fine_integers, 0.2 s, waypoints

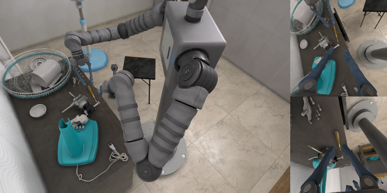R 521 -102 828, -21 42 -88, -90 -44 0, 27. L 393 77 933, 35 -44 -83, -93 -4 -38, 34. Camera 292 672 1675, -10 -61 -79, -99 8 7
52068,-10173,82798,-23951,14941,5967,2699,39344,7683,93263,20311,-21465,9104,3404

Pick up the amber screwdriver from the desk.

52062,-10171,82799,-23941,14908,5901,2699,39327,7685,93255,20309,-21460,9104,3404
